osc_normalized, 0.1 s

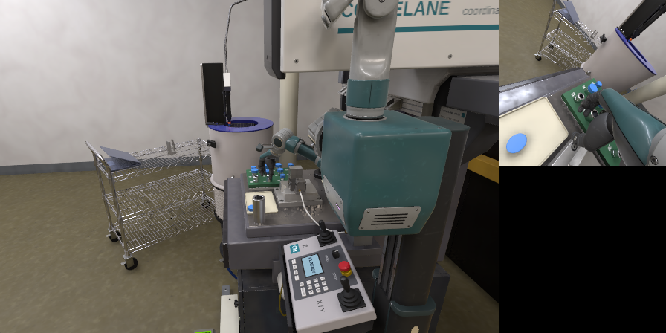R 187 -670 94, -1 -1 -100, 45 -89 0, 39, tips 15 20 125, 24 74 126, 6 73 125, -10 40 66, -21 39 59. Base. Camera 293 559 610, -2 -93 -36, -100 3 -3

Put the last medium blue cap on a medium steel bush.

[0.047, 0.127, -0.009, -0.001, 0.007, -0.018, 0.19, 0.000, 0.000, 0.000, 0.000, 0.000, 0.000, 0.000, 0.000, 0.000, 0.000, 0.000, 0.000, 0.000, 0.000, 0.000, 0.000, 0.000, 0.000]
